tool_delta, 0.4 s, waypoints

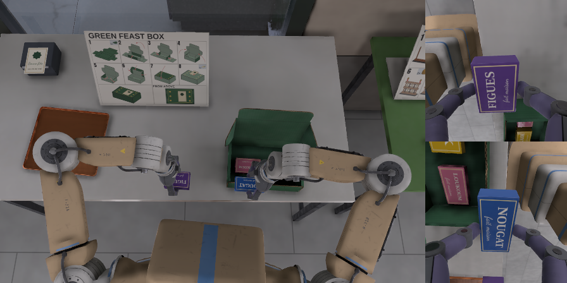R 126 1139 271, -27 96 2, -6 0 -100, 39, tips 0 -28 146, 0 28 146. L -107 1140 284, 14 99 -1, 6 0 100, 49, tips 0 33 146, 0 -33 146. Base. Camera 1297, 1 94 34, 100 -1 0

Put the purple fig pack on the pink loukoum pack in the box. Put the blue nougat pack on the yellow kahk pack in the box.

R507499499500499500486t500510498i500486497 L493500500500501500486t500490498i500515497 B523409500
